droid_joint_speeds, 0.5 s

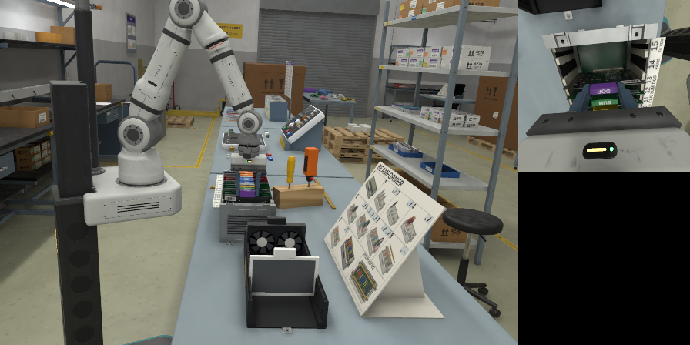R joints 35 18 137 -1 26 -100, 347 -204 135, 0 -1 -100, -91 42 0, 49. Torso joints 594. Base. Camera -250 -1379 549, 46 85 -26, 88 -46 5

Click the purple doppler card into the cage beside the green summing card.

[0.00, -0.04, 0.00, 0.00, 0.03, 0.00, 0.41, 0.001, 0.000, 0.000, 0.000]
